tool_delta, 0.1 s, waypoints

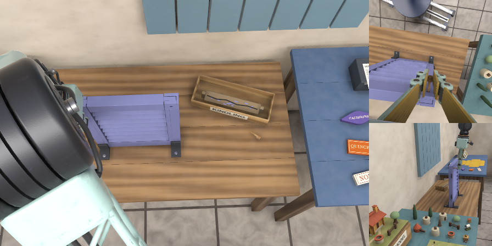R -326 1025 402, 0 99 12, -100 0 -3, 14. Camera 1428, 0 93 37, 100 0 0

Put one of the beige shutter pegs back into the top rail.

R497500500500500499486
